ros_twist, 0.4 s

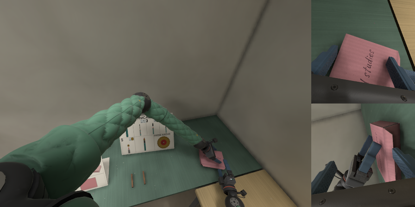R 611 -279 81, 98 17 -12, -12 -2 -99, 106. L 705 -261 44, 14 -76 -64, -97 -24 7, 92. Base. Camera 142 23 910, 73 26 -64, 33 -94 -1

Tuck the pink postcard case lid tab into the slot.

right_twist: {linear: {x: 0.018, y: 0.002, z: -0.001}, angular: {x: 0.00, y: 0.00, z: 0.00}}
right_gripper: {position: 0.106}
left_twist: {linear: {x: 0.001, y: -0.001, z: 0.005}, angular: {x: -0.01, y: 0.11, z: 0.00}}
left_gripper: {position: 0.092}
cmd_vel: {linear: {x: 0.000, y: 0.000}, angular: {z: 0.000}}
